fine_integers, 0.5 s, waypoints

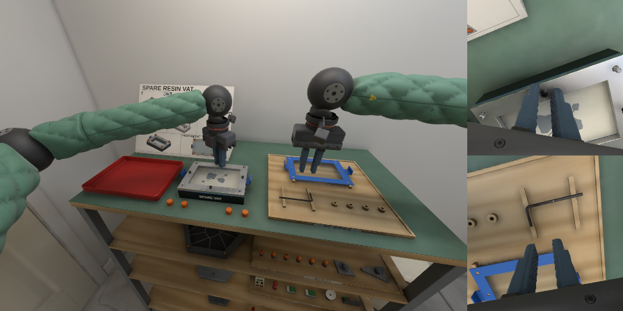R 512 -271 102, 0 0 -100, 29 96 0, 20. L 648 -29 54, 0 0 -100, -77 -64 0, 16. Base. Camera 150 -14 378, 85 -11 -51, -13 -99 0
51230,-27071,10250,-4632,-31069,4,1973,64802,-2925,5372,28428,-13368,61,1574,0,0,0

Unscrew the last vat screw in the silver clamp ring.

51218,-27077,10248,-4632,-31073,-1,1973,64820,-2905,5332,28125,-13981,3,0,-8,2,-1
